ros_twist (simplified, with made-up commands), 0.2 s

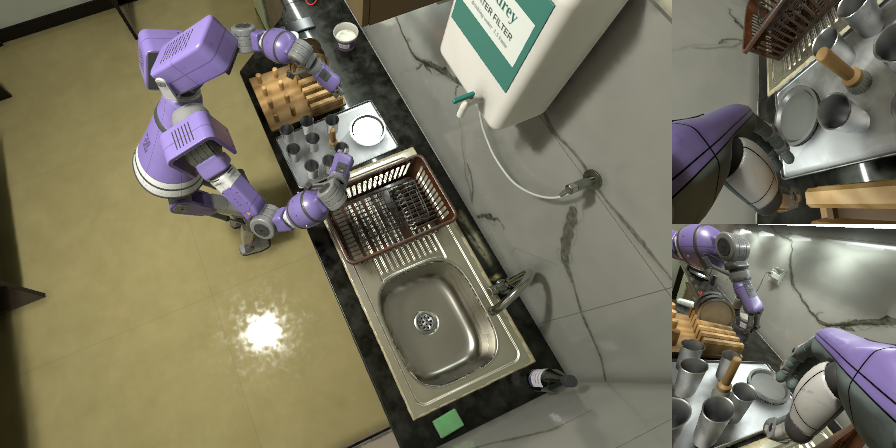R 457 -332 1054, 17 40 -90, 64 65 41, 42, tips 15 18 125, 24 75 125, 7 75 125, -10 40 66. L 577 13 994, 31 27 -91, -46 88 10, 27, tips 15 -26 124, 24 -67 125, 6 -68 125, -10 -41 66. Base. Camera 203 -968 2293, 12 33 -94, 92 -39 -2

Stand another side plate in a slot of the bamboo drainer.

right_twist: {linear: {x: 0.000, y: 0.000, z: 0.000}, angular: {x: 0.00, y: 0.00, z: 0.00}}
right_gripper: {position: 0.042}
right_thumb: {thumb_x: 0.000, thumb_y: 0.000, thumb_z: 0.000}
right_index: {index_x: 0.000, index_y: 0.000, index_z: 0.000}
right_middle: {middle_x: 0.000, middle_y: 0.000, middle_z: 0.000}
right_ring: {ring_x: 0.000, ring_y: 0.000, ring_z: 0.000}
left_twist: {linear: {x: 0.088, y: -0.147, z: -0.089}, angular: {x: -0.67, y: 0.23, z: 0.23}}
left_gripper: {position: 0.027}
left_thumb: {thumb_x: 0.000, thumb_y: 0.000, thumb_z: 0.000}
left_index: {index_x: 0.000, index_y: 0.000, index_z: 0.000}
left_middle: {middle_x: 0.000, middle_y: 0.000, middle_z: 0.000}
left_ring: {ring_x: 0.000, ring_y: 0.000, ring_z: 0.000}
cmd_vel: {linear: {x: 0.000, y: 0.000}, angular: {z: 0.00}}
